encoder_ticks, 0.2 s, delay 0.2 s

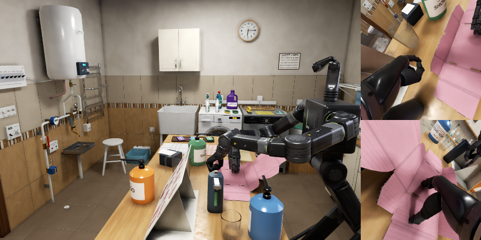R joints 39 29 -42 84 78 -77 -59, 452 -104 875, 1 4 -100, -2 100 4, 96, tips 16 -13 122, 21 106 124, 4 107 125, -12 107 122, -27 103 103. L joints 79 40 -84 74 87 -60 -4, 570 208 973, -18 6 -98, -79 59 18, 0, tips 33 -78 95, 28 -109 121, 5 -40 64, -10 -38 58, -22 -38 54. Torso joints 373. Base. Camera 589 1383 1537, 15 -96 -23, -99 -15 -1
2495,2373,1567,3006,2935,1170,1372,96,16,-13,122,21,106,124,4,107,125,-12,107,122,-27,103,103,2943,2505,1095,2885,3040,1364,2008,0,33,-78,95,28,-109,121,5,-40,64,-10,-38,58,-22,-38,54,373,0,0,2048

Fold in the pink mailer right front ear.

2489,2369,1558,2995,2922,1175,1376,90,19,-7,124,21,106,124,2,99,128,-13,107,122,-28,105,102,2894,2450,1100,2765,3092,1327,1852,0,33,-78,95,28,-109,122,5,-40,64,-10,-38,58,-22,-38,54,372,0,0,2048
